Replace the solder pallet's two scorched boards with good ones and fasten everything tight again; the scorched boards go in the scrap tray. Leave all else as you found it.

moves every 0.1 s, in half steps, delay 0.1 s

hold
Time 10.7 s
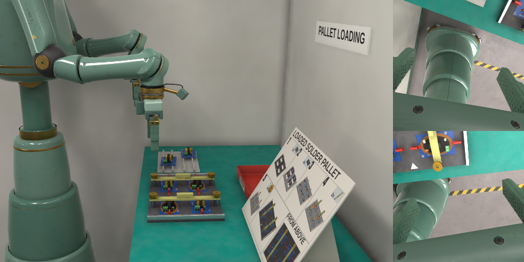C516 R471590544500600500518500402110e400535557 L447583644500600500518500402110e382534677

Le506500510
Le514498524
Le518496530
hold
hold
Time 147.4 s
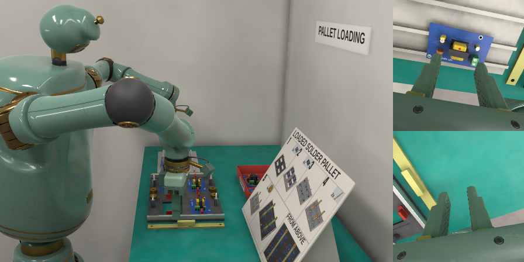C516 R490629512500600500487500401024e470540452 L474632657500600500502500400044e410559688

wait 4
L500500500
hold
hold
L500498500
hold
L500504500
L498516500
L498526500
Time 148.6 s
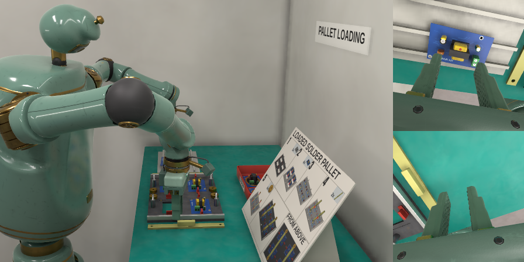C516 R490629512500600500487500401024e471540452 L474632658500600500502500400044e410559688

L498532500
L498530500
L500520500
L500510500
L498504500
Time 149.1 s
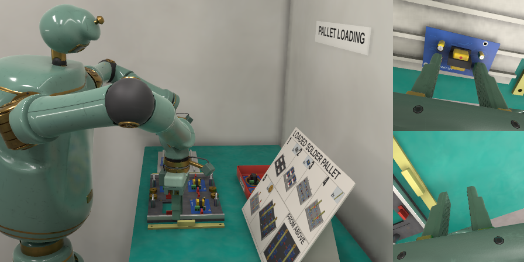C516 R490629512500600500487500401024e471540452 L474639658499600500502500400044e412561688

L498502500
hold
hold
L500498500500500500481
hold
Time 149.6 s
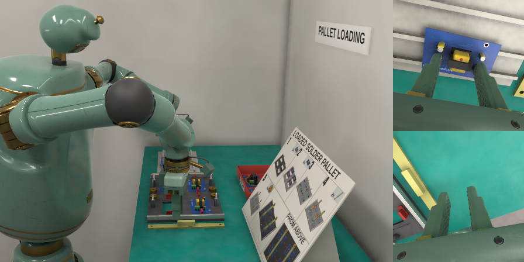C516 R490629512500600500487500401024e471540452 L474640658499600500502500400044e412561688

hold
L500500498500500500493
hold
hold
hold
L498492500
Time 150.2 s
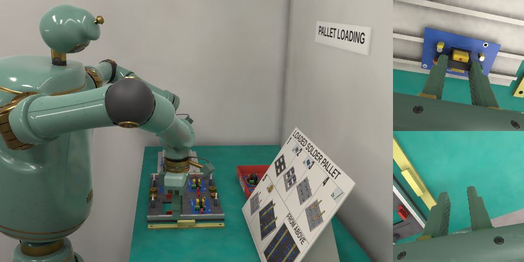C516 R490629512500600500487500401024e471540452 L474640657499600500502500400029e413561688

L498482500
L498464500
L500448498
L500440486
L503444466
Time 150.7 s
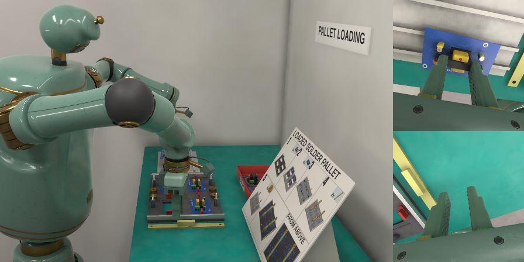C516 R490629512500600500487500401024e471540452 L474631657500600500502500400029e411559688

L505462432
L508484404
L508496386500498500500
L508498380e596534480
L506500376
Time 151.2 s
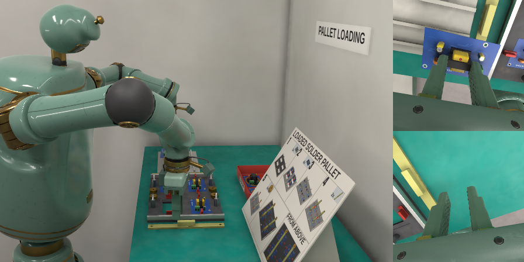C516 R490629512500600500487500401024e471540452 L476625634500600500503500400029e422564686

L508498374498498500500
L506498372
L508500376498496500500
L508500376
L508498374498498500500
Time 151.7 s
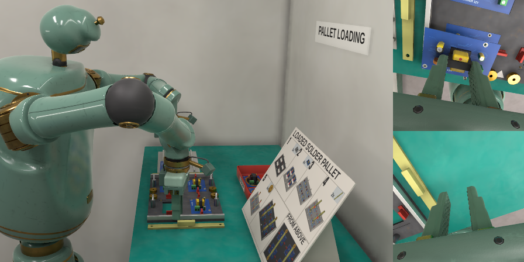C516 R490629512500600500487500401024e471540452 L478625601500600501505501400029e453571672

L508498374498498500500
L508498376
L508500384
L506502396496498500500e544510403
L505512422
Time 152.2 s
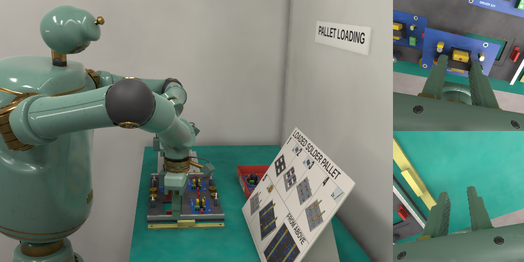C516 R490629512500600500487500401024e471540452 L480625568500600501506501400029e478571643

L503526450
L500538478
L500542494
L500534502
L500522502
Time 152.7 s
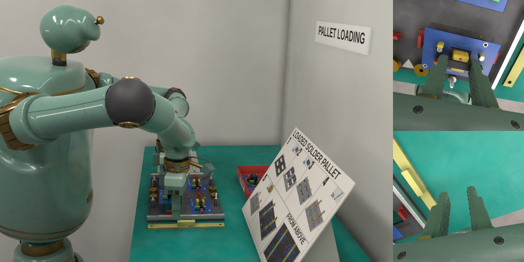C516 R490629512500600500487500401024e471540452 L481633558499600499507499400029e481578632

hold
L500502500
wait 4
L498498500
hold
hold
L498508500
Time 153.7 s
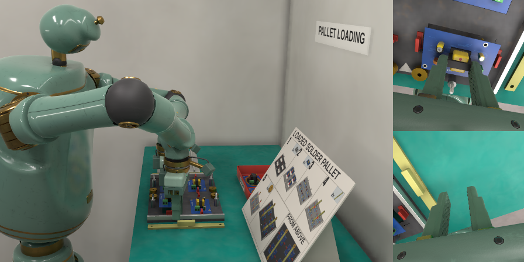C516 R490629512500600500487500401024e471540452 L481635559500600499507499400029e480580632

L498516500
L498520500
L498520500
L500518500
L500512500
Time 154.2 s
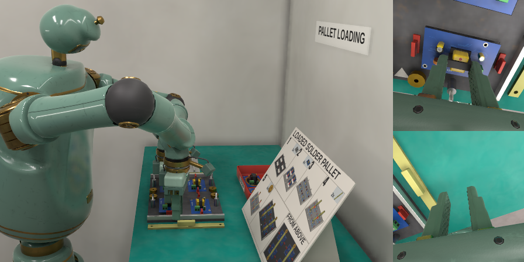C516 R490629512500600500487500401024e471540452 L480640559500600499507499400029e480583632

hold
hold
L498500502
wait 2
L498500500502500500540
L498500500502500500540
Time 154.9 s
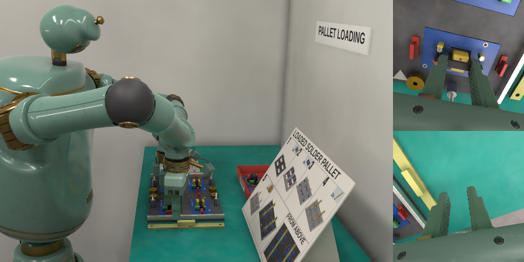C516 R490629512500600500487500401024e471540452 L481641559500600499507499400029e479584632

L500500500500500500540
L500500500498500500516
hold
hold
hold
L492502500502500498500e498508496
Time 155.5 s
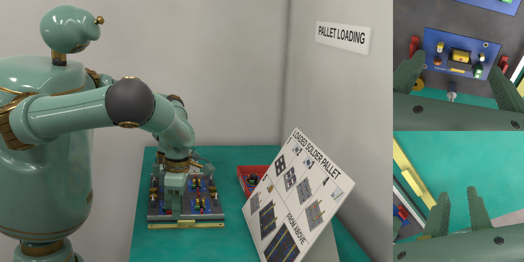C516 R490629512500600500487500401024e471540452 L481641559499600499507499400084e479584632

L484506498
L486508498
L492506500500500500508
hold
L498500500500500500518
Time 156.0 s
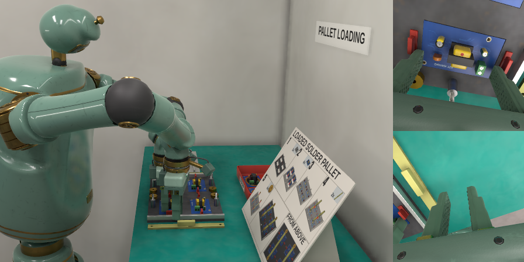C516 R490629512500600500487500401024e471540452 L478643558500600500507500400092e479586631

hold
hold
hold
L498496500
L498488500
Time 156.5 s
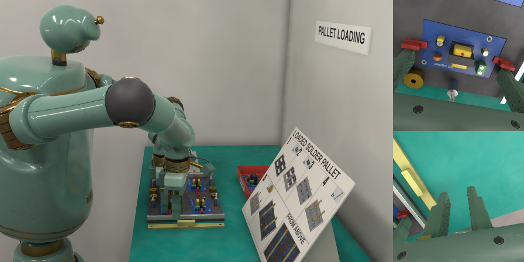C516 R490629512500600500487500401024e471540452 L478643558500600500507500400110e479586631

L502480500500500500490
L516480502
L532486503500500500489
L538498503
L536508503
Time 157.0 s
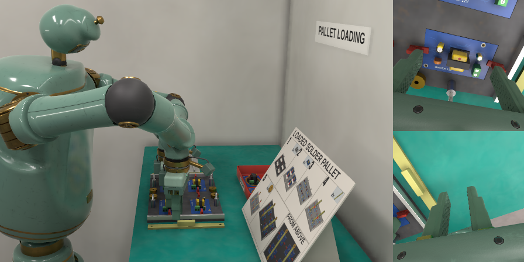C516 R490629512500600500487500401024e471540452 L483639559500600500507500400090e480583631

L522516502
L506520500
L492514500
L482504500
L484498500
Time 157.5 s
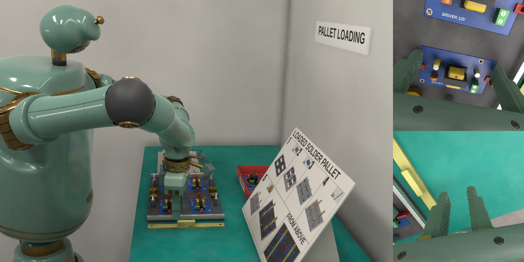C516 R490629512500600500487500401024e471540452 L485643559500600500507500400090e479585631

hold
L496488500
L498474500500500500490
L498458498e508476498
L496448498500500500464e510468498
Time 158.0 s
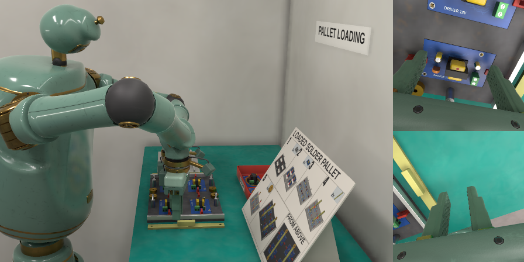C516 R490629512500600500487500401024e471540452 L484640559500600500507500400080e479584632

L492454500e510468498
L490468500
L492482500
hold
hold
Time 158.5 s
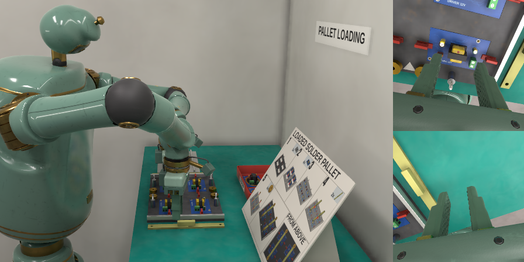C516 R490629512500600500487500401024e471540452 L483630559500600500507500400044e481577632

hold
L504500512500500500503
L512500528500502500496
L521498554500506500500
L531498576500508500494
L537498593500510500500e459506581
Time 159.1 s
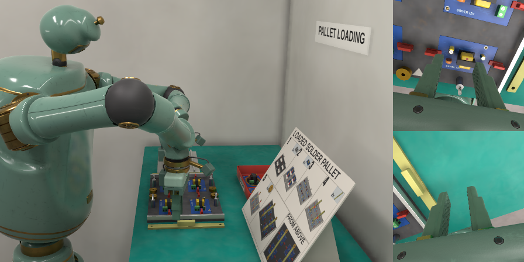C516 R490629512500600500487500401024e471540452 L485630565500600500505500400040e479577638

L540500603502514500496e453508581
L542500607502516500500e449504575
L542500605502514500497
L540500599502512500500
L535502587500510500500
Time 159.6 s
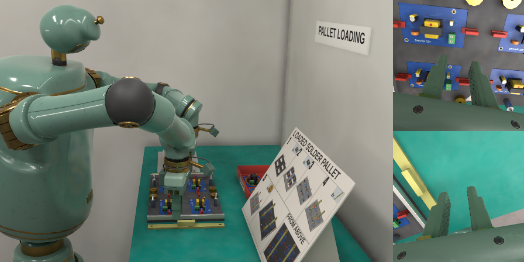C516 R490629512500600500487500401024e470540452 L497630592500600500492500400029e467578658

L525506562500506500500
L515510538
L508508518502502498500
L502502506502502498503
L498500500
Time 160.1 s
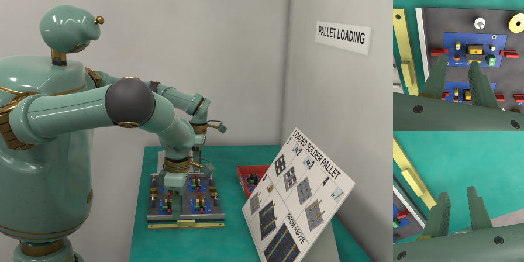C516 R490629512500600500487500401024e470540452 L503632607500600500487500401029e460578666

L498498498500500500496
hold
hold
L498500500
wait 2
B500500501
B500500510
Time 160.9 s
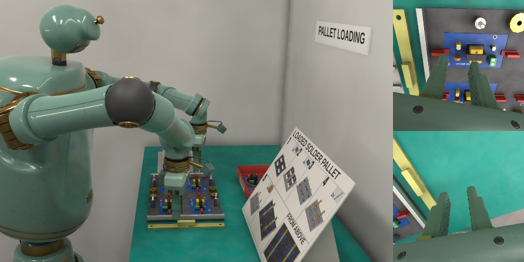C516 R490629512500600500487500401024e471540452 L503632607500600500486500401028e460578666

B500499528
B500498544
B500498553
B500499552
B500499544
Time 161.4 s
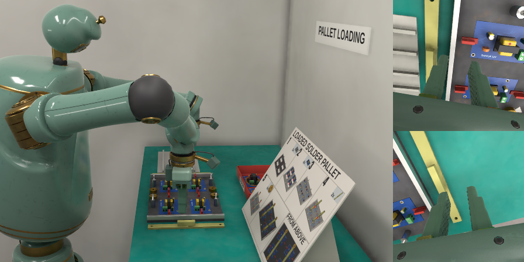C516 R494629524500600500499500400024e481540462 L495632620500600500498500400028e446578673

B500499527
hold
hold
hold
hold
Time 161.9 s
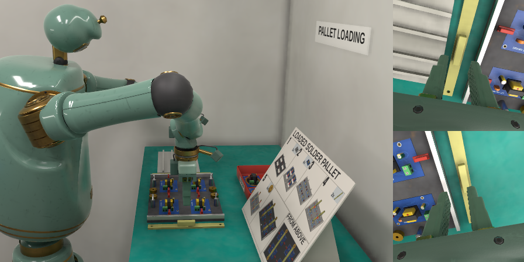C516 R496629534500600500508500400024e489540471 L488632629500600500507500400028e434578678

R500510492500500500504
R500518482500502500500
R500514486
hold
hold
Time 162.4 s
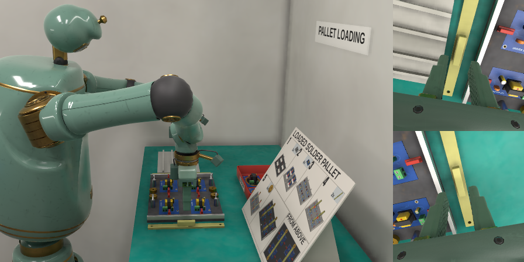C516 R496632531500600500507500400028e488541469 L489632629500600500507500400028e435578678

R498498500
hold
hold
hold
R498518500500500500496 L500518500500500500496
R498538498 L500538500
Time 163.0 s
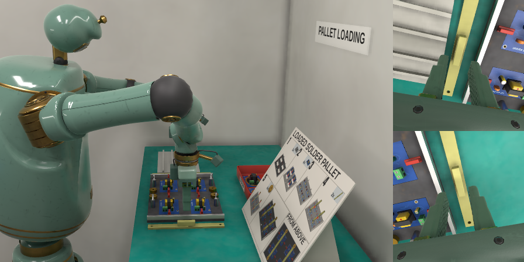C516 R496632531500600500507500400028e488541469 L489633629500600500507500400026e435578677

R498548498 L502548500
R498548500 L500548500
R498538500 L498538500
R500524500 L500524500
R500512500 L500512500
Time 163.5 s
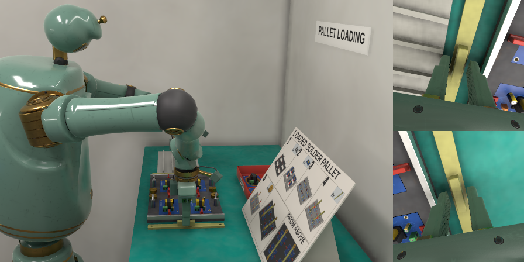C516 R495644531500600499506500400024e491548471 L489644629499600500507500400024e434584676

hold
hold
R500500500500500500476 L500500500500500500476
hold
hold
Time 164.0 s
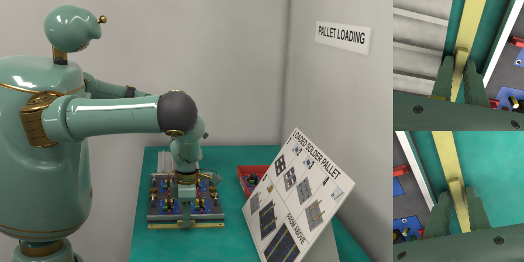C516 R496645531500600500507500400022e491550472 L489645629500600500507500400015e434585676

hold
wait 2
R498488500 L498488500
R498474500 L498472500
R498452500 L500450500
R500436502 L500434498
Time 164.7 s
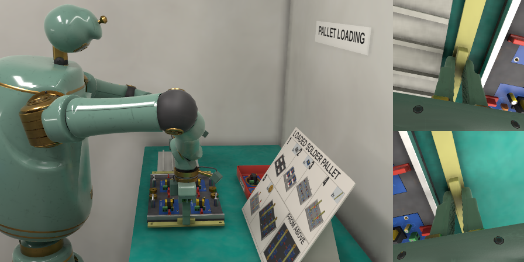C516 R495643531500600500507500400011e491548471 L489643629500600500507500400011e434583676

R498438514500500500500 L500434484
R498450530 L501448466
R497472560 L503472438
R497488586 L505490414
R494498598 L506498402
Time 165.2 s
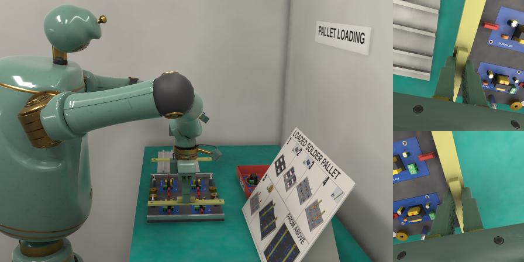C516 R495629536500600500507500400011e490540475 L489629624500600501507501400011e440576674

R493500594 L505500406
R493504572 L503504426
R497510544 L501508454e522514472
R498508522 L498506478
hold
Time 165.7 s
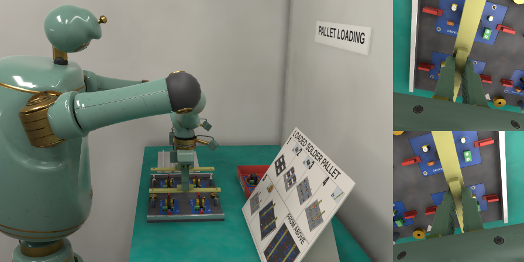C516 R494630559500600499507499400011e493543494 L490630600500600501507501400011e453577662

R500498500500500500500
hold
hold
hold
hold
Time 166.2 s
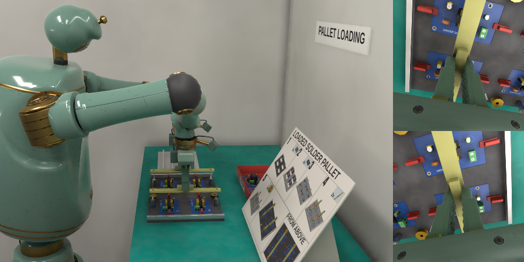C516 R494631560500600500507500400011e493544495 L490630599500600501507501400011e453578662

hold
L500500502
hold
L498498500
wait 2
R498500500 L500502500
R496506500 L500506498
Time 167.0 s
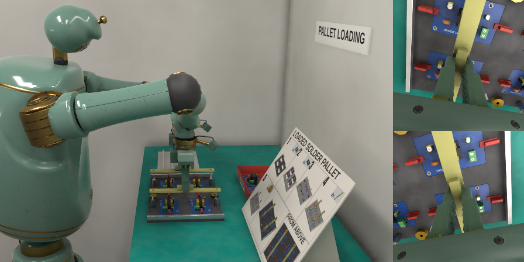C516 R494631560500600500507500400011e493544495 L490630600500600501507501400011e453578662

R496510500 L500508498
R498508500 L500508498
R498508500 L500508500
R498510500 L498508500
R498510500 L498510500
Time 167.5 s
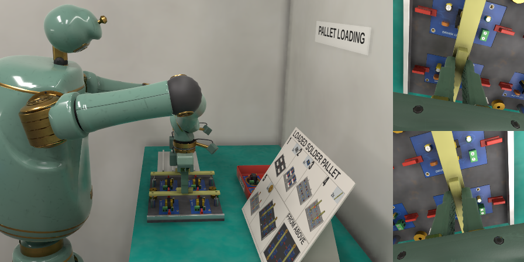C516 R494633560500600500507500400011e493545496 L491633599500600501507501400011e453579662

R500508500 L498510500
R500508498 L500510500
R498510498 L500508500
R498510500 L498508498
R500508500 L498508500
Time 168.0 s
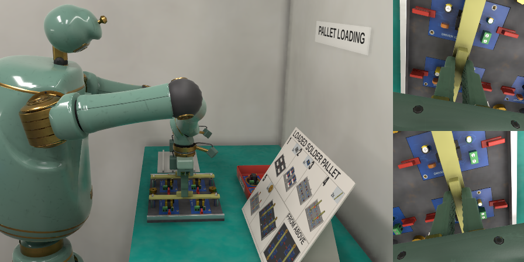C516 R493636560500600499507499400011e494547496 L491636599500600501507501400011e453581661

R500506500 L498506500
hold
L500500500
L500500500
hold
R498500500500500500514 L498498500500500500514
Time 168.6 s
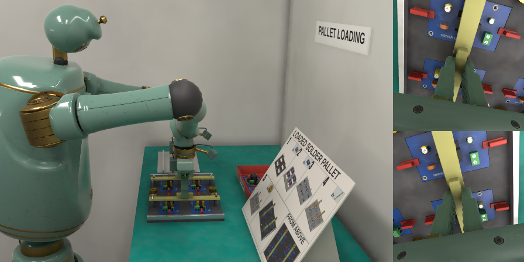C516 R494637560500600499507499400011e494548496 L491637599500600501507501400011e452582661

R498500500500500500513 L498498500500500500513
hold
R500500500
R500490500 L500490500
R500472500 L500472500
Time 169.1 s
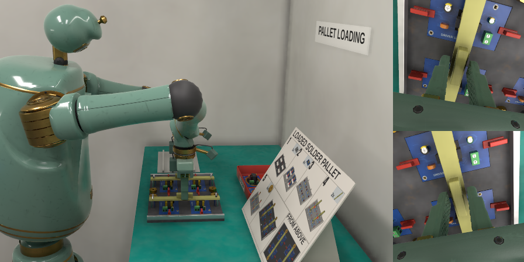C516 R494637560500600499507499400024e494548497 L490637599500600500507501400024e452582661

R494460494500492500500 L506462500500488500500
R486464486500478500504 L516464504500468500505
R474474476500456500505 L536474505500440500507
R459488465500432500500 L562488499500412500500e524480474
R444498477500416500504 L580496477500396500505e539486451
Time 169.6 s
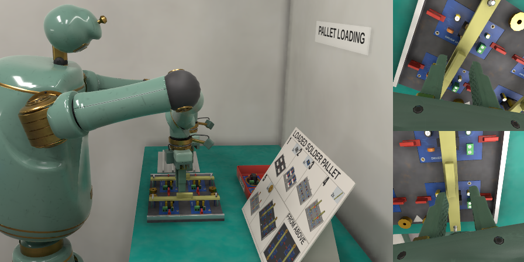C516 R490629556500600500531500405029e493542493 L497629600500600500539501408031e455575661

R434500505500412500500 L587500449500392498500
R429500541498412500504 L575502439500404498500
R433500575498412502500 L551506449500426498500
R443502583500424502500 L528506468498454496500
R459506563500446502500 L510504486498482496500
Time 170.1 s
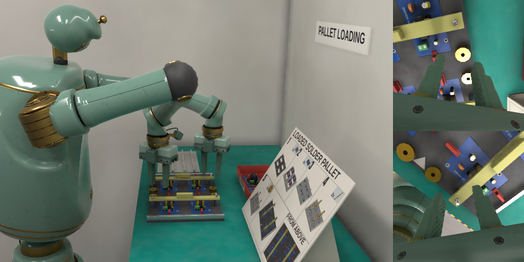C516 R472630565500600500591500458037e491538503 L515630588499600500595501468036e466571643

R477508536500466500500 L502500494500496498505
R492504514
R498500502502498500504 L500498500500500500497
hold
R498498500500502500497
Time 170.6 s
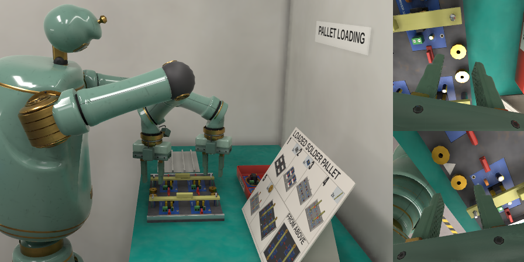C516 R468631572500600500597500478041e489540513 L516630588500600500596500473038e467571642

hold
R500498500500500500500
hold
R500500500
hold
R498510500500500500503 L498510498500500500503
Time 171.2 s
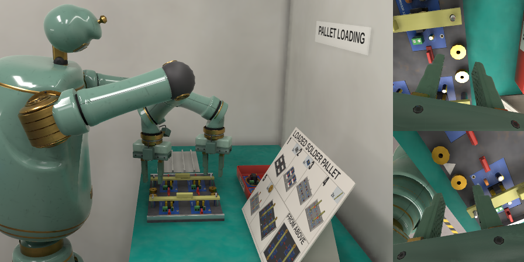C516 R468631572500600500597500477038e489540513 L516630588500600500596500472038e467571642

R500528498 L498528496
R500544498500500500495 L498544496500500500497
R498552498 L498552498
R498546500 L498546500
R498534500 L498532500
